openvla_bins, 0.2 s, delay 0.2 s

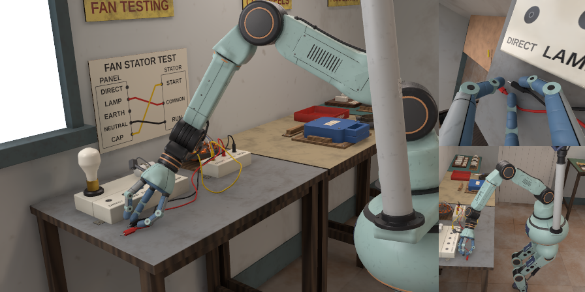R -213 182 1186, -51 84 -18, 61 51 61, 28, tips 0 -22 147, 20 11 146, -19 11 147. Base. Camera 517, -5 -96 -28

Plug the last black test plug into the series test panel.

128 129 131 128 128 128 50 128 128 128 128 128 128 128 128 128 128 128 128
